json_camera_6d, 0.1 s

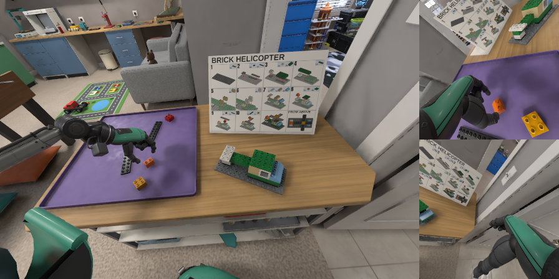R 395 -6 103, 8 70 71, 37 -68 63, 96, tips 15 -12 123, 21 106 124, 4 106 125, -13 107 122, -28 104 102. L -229 55 543, 9 70 71, -70 55 -46, 28, tips 15 -17 124, 15 -77 125, 6 -43 74, -10 -41 66, -21 -39 59. Base. Camera 459, -8 -70 -71
{"right": {"position": [0.395, -0.006, 0.103], "rotation": [-0.927, -0.213, 0.308, 0.366, -0.685, 0.630], "gripper": 0.096, "thumb": [0.015, -0.012, 0.123], "index": [0.021, 0.106, 0.124], "middle": [0.004, 0.106, 0.125], "ring": [-0.013, 0.107, 0.122], "little": [-0.028, 0.104, 0.102]}, "left": {"position": [-0.229, 0.055, 0.543], "rotation": [0.706, 0.456, -0.542, -0.703, 0.547, -0.456], "gripper": 0.028, "thumb": [0.015, -0.017, 0.124], "index": [0.015, -0.077, 0.125], "middle": [0.006, -0.043, 0.074], "ring": [-0.010, -0.041, 0.066], "little": [-0.021, -0.039, 0.059]}, "base": [0.000, 0.000, 0.000]}

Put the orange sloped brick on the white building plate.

{"right": {"position": [0.395, -0.006, 0.103], "rotation": [-0.927, -0.213, 0.308, 0.366, -0.685, 0.630], "gripper": 0.096, "thumb": [0.015, -0.012, 0.123], "index": [0.021, 0.106, 0.124], "middle": [0.004, 0.106, 0.125], "ring": [-0.013, 0.107, 0.122], "little": [-0.028, 0.104, 0.102]}, "left": {"position": [-0.230, 0.065, 0.547], "rotation": [0.711, 0.451, -0.539, -0.696, 0.557, -0.453], "gripper": 0.028, "thumb": [0.015, -0.017, 0.124], "index": [0.015, -0.076, 0.125], "middle": [0.006, -0.043, 0.074], "ring": [-0.010, -0.041, 0.066], "little": [-0.021, -0.040, 0.059]}, "base": [0.000, 0.000, 0.000]}
